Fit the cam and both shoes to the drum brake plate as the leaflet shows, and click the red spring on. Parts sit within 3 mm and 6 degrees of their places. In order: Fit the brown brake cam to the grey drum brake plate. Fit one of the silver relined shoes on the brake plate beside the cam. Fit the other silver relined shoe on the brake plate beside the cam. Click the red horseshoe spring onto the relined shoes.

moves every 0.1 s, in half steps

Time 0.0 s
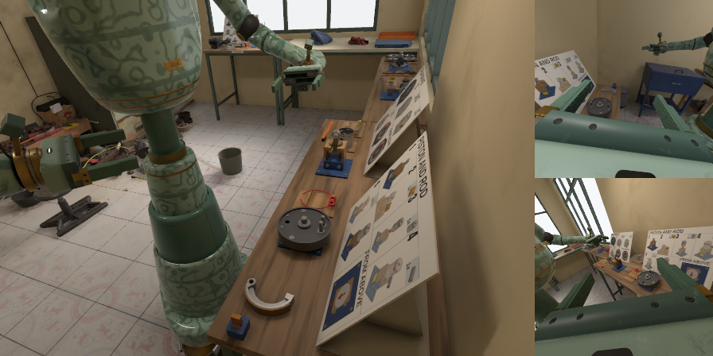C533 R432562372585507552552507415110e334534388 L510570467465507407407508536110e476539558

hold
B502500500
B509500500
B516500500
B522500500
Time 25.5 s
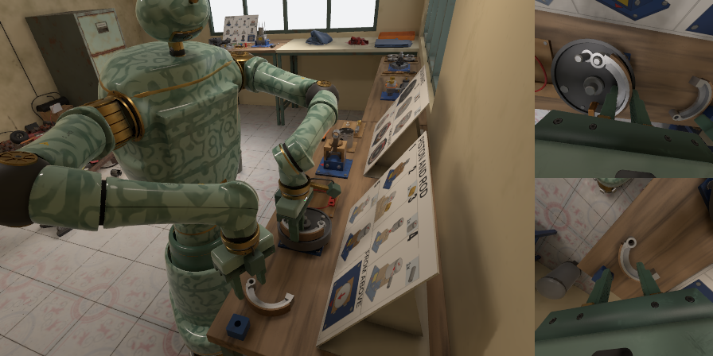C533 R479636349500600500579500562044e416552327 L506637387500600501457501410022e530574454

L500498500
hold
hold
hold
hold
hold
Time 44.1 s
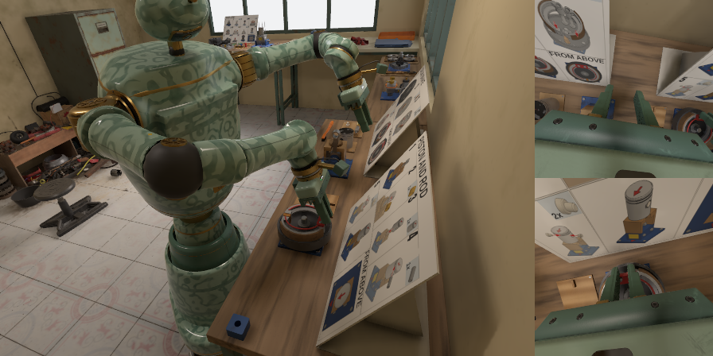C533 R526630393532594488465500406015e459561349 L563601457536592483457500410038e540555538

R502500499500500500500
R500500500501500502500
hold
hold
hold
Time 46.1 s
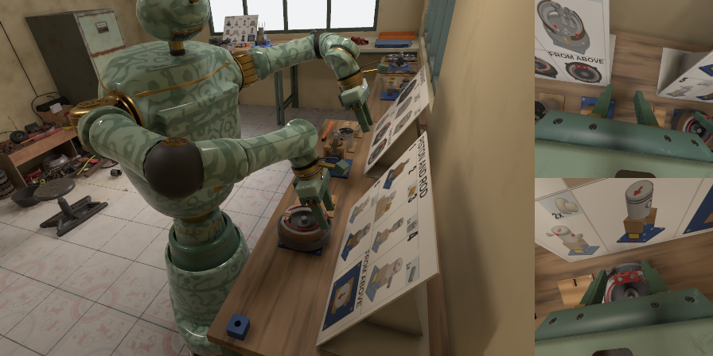C533 R525629393531594489465500406060e459561348 L563601457535592483457500410038e540555538

R486444505
R471424510
R454420517
R443428520
R446438520
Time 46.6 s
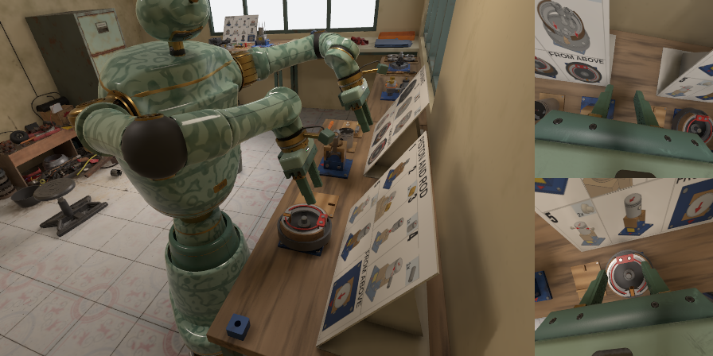C533 R516611396532594488465500406060e454549346 L563601457535592483457500410038e540555538

R455452516
R467466513
R478480508
R489490502
hold
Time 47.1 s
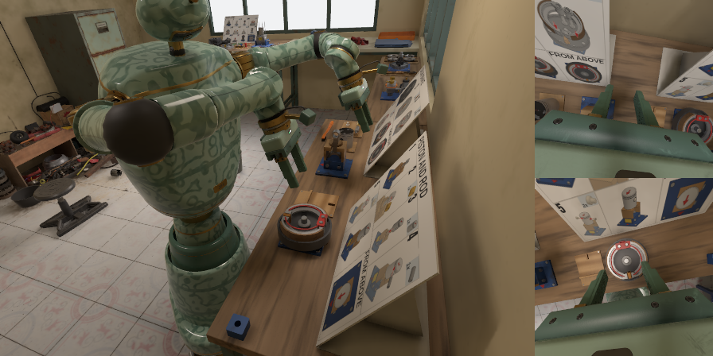C533 R509603399532594488465500406060e451543345 L563601457535592483457500410038e540555538

hold
R498500501
hold
hold
hold
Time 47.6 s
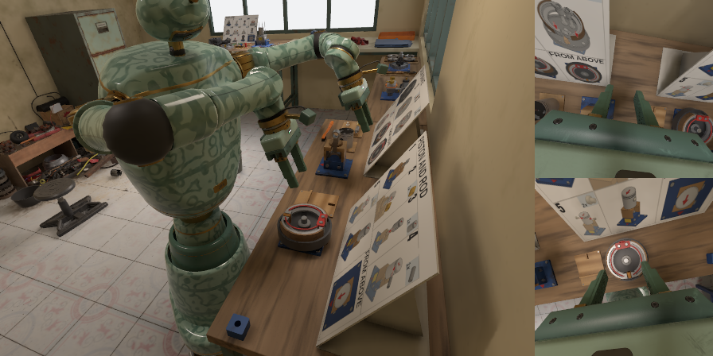C533 R509603399531594488465500406060e451543345 L563601457535592483457500410038e540555538

hold
hold
hold
hold
hold
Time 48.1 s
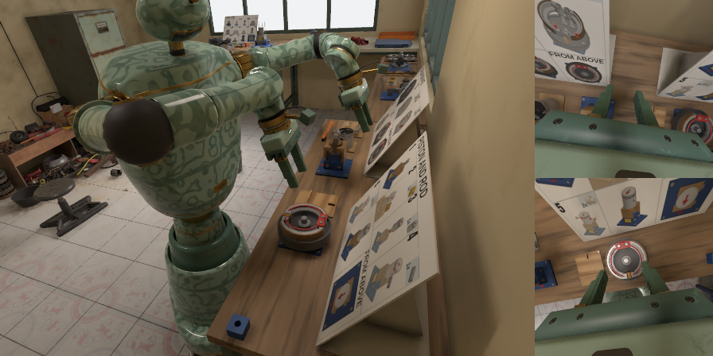C533 R509603399531594488465500406060e451543345 L563601457535592483457500410038e540555538

done
